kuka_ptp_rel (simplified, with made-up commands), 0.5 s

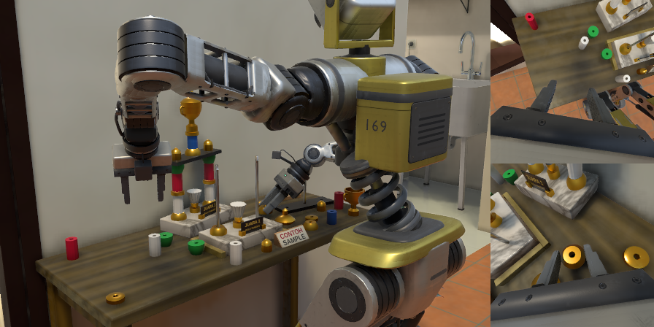R joints 31 51 -57 96 78 -37 -34, 468 -155 32, 37 61 -70, 85 -52 0, 42. L joints 37 112 -54 137 91 -42 3, 317 341 206, 37 -21 -91, -48 -88 0, 56. Torso joints 366. Base. Camera -617 893 532, 72 -65 -24, -67 -74 -1

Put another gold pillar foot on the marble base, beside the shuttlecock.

R: PTP_REL {A1 7.20, A2 6.03, A3 1.92, A4 16.73, A5 -5.19, A6 -9.09, A7 18.51}
R: GRIP(32.9)
